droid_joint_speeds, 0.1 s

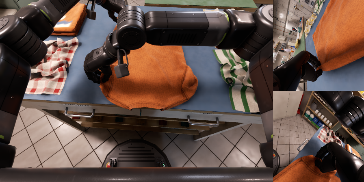R joints 94 16 -89 107 88 -52 1, 363 122 912, 0 3 -100, 0 100 3, 1, tips 16 41 122, 21 58 124, 4 58 124, -13 55 122, -28 56 109. L joints 90 15 -78 40 104 -58 -76, 717 86 898, 39 4 -92, -8 100 1, 1, tips 15 -40 123, 21 -56 125, 4 -56 125, -13 -52 122, -28 -54 110. Torso joints 231. Base. Head 0 56. Camera 112 1 1299, 47 0 -88, 0 -100 0

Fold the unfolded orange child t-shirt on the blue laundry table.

[-0.03, 0.17, 0.10, 0.13, 0.05, 0.08, -0.06, 1.00, 0.000, 0.000, 0.000, 0.000, 0.000, 0.000, 0.000, 0.000, 0.000, 0.000, 0.000, 0.000, 0.000, 0.000, 0.000, 0.07, -0.05, -0.09, 0.01, -0.09, 0.02, 0.19, 1.00, 0.000, 0.000, 0.000, 0.000, 0.000, 0.000, 0.000, 0.000, 0.000, 0.000, 0.000, 0.000, 0.000, 0.000, 0.000, 0.000, 0.000, 0.000, 0.00, 0.00, 0.00]
